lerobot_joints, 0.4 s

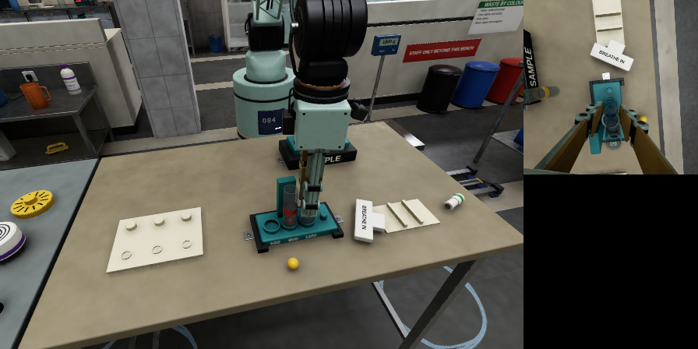R joints 6 39 99 0 42 -82, 818 -86 954, 0 0 -100, 97 -24 0, 42. Torso joints 112. Base. Camera 1230 -269 1369, -77 15 -61, 21 98 -2
{"j1.pos": 6.2, "j2.pos": 39.4, "j3.pos": 98.9, "j4.pos": -0.2, "j5.pos": 41.9, "j6.pos": -81.9, "grip.pos": 24, "t1.pos": 112.2, "forward.pos": 0.0, "left.pos": 0.0, "turn_left.pos": 0.0}

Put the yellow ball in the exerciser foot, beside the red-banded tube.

{"j1.pos": 6.2, "j2.pos": 36.0, "j3.pos": 96.9, "j4.pos": -0.2, "j5.pos": 47.2, "j6.pos": -82.4, "grip.pos": 29, "t1.pos": 112.3, "forward.pos": 0.0, "left.pos": 0.0, "turn_left.pos": 0.0}
